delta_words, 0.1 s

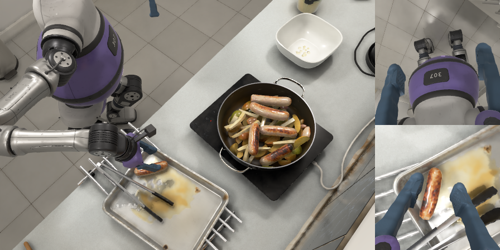R -164 912 363, 43 90 11, 24 0 -97, 40. L -162 777 868, 0 100 0, 5 0 -100, 100. Camera 1030, -6 89 46, 100 7 0

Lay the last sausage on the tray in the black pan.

R left 4 down 6 near 2 tipaway 0 L right 0
